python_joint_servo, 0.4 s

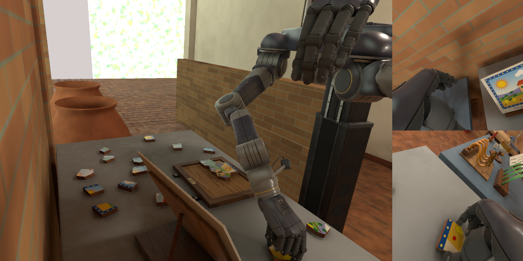R joints -37 64 -69 38 85 -53 -47, 326 329 18, 0 0 -100, -32 95 0, 33, tips 15 13 124, 15 76 125, 7 44 72, -10 40 64, -21 40 57. L joints 81 103 -43 98 82 -109 45, 402 411 443, 0 0 -100, -87 -50 0, 96, tips 15 12 123, 21 -106 124, 4 -106 125, -13 -107 122, -28 -104 102. Torso joints 581. Base. Camera 696 745 475, -30 -90 -32, -95 30 6
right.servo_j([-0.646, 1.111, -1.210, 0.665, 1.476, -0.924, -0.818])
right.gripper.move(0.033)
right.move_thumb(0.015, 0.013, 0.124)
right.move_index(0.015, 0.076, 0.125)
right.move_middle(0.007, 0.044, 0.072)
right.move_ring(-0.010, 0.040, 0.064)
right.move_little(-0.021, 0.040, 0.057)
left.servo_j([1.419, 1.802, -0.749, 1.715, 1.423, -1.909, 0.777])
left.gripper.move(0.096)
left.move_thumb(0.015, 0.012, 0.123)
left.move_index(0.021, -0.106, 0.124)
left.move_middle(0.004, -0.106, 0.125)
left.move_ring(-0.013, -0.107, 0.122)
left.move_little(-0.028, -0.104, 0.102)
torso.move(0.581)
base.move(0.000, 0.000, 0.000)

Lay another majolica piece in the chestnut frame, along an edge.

right.servo_j([-0.497, 1.119, -1.280, 0.917, 1.409, -0.964, -0.647])
right.gripper.move(0.018)
right.move_thumb(0.016, 0.029, 0.122)
right.move_index(0.017, 0.061, 0.123)
right.move_middle(0.007, 0.044, 0.067)
right.move_ring(-0.010, 0.040, 0.059)
right.move_little(-0.021, 0.040, 0.054)
left.servo_j([1.416, 1.806, -0.748, 1.713, 1.424, -1.911, 0.779])
